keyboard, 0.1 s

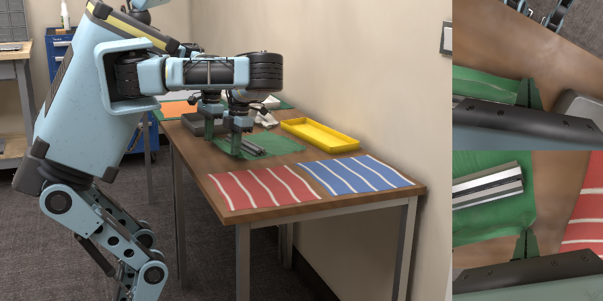R 21 567 1578, -10 99 -6, 50 0 -87, 2. L -70 569 1740, -9 99 -6, -49 1 87, 2. Base. Camera 1381, 0 34 94, 100 1 0

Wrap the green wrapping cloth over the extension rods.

R> d4 r4 w2 k1 j2 x2 L> d3 r5 w2 k1 j2 x1
